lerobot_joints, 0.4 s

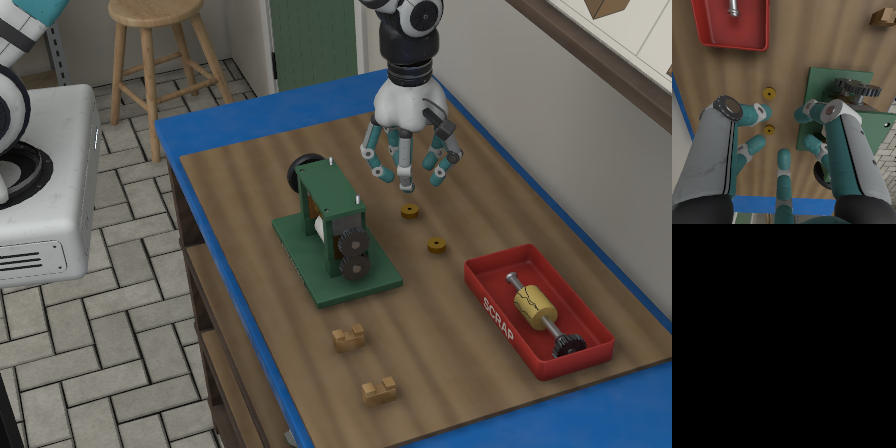R joints -21 41 98 0 41 -122, 579 203 152, 0 0 -100, -80 60 0, 52, tips 0 -37 145, 31 -10 145, 19 26 145, -19 26 145, -31 -10 145. Torso joints 780. Base. Camera 362 -1067 986, 7 81 -58, 99 -12 -6
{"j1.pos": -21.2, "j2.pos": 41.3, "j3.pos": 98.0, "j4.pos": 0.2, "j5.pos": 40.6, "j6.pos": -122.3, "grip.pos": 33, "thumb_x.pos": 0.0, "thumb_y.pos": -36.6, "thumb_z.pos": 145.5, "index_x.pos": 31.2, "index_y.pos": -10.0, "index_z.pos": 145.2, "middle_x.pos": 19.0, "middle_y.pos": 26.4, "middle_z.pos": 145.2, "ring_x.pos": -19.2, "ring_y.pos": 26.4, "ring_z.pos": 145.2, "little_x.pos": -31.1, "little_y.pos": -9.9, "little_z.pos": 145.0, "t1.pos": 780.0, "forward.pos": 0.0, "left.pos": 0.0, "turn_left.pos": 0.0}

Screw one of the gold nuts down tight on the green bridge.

{"j1.pos": -20.1, "j2.pos": 47.7, "j3.pos": 92.5, "j4.pos": 0.4, "j5.pos": 39.8, "j6.pos": -150.9, "grip.pos": 37, "thumb_x.pos": 0.0, "thumb_y.pos": -37.2, "thumb_z.pos": 146.7, "index_x.pos": 35.3, "index_y.pos": -12.0, "index_z.pos": 146.3, "middle_x.pos": 22.4, "middle_y.pos": 30.2, "middle_z.pos": 146.7, "ring_x.pos": -22.0, "ring_y.pos": 31.2, "ring_z.pos": 146.7, "little_x.pos": -36.2, "little_y.pos": -11.3, "little_z.pos": 146.5, "t1.pos": 780.0, "forward.pos": 0.0, "left.pos": 0.1, "turn_left.pos": 0.0}
